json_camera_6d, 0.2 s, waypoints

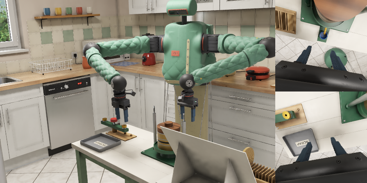R -88 155 1822, 8 96 27, 67 15 -72, 61. L 281 149 1782, 5 97 24, -67 -14 73, 60. Base. Camera 762, -5 -97 -24
{"right": {"position": [-0.088, 0.155, 1.822], "rotation": [0.735, -0.237, 0.635, 0.673, 0.150, -0.724], "gripper": 0.061}, "left": {"position": [0.281, 0.149, 1.782], "rotation": [-0.738, 0.200, -0.645, -0.673, -0.144, 0.726], "gripper": 0.060}, "base": [0.000, 0.000, 0.000]}

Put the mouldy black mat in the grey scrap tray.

{"right": {"position": [-0.058, 0.166, 1.757], "rotation": [0.733, -0.260, 0.629, 0.674, 0.144, -0.725], "gripper": 0.061}, "left": {"position": [0.281, 0.150, 1.781], "rotation": [-0.738, 0.194, -0.646, -0.673, -0.145, 0.725], "gripper": 0.060}, "base": [0.000, 0.000, 0.000]}
